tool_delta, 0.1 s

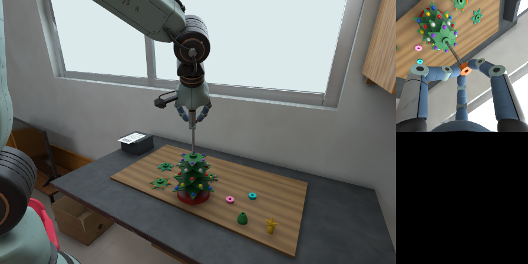R -14 196 601, 0 85 53, 1 -53 85, 20, tips 0 -12 132, 19 10 147, -18 9 147. Base. Camera 482, 0 36 93, 100 0 0

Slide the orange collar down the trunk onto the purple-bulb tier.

R500497504500500500485t500500500i491499497m508499497 B500500500
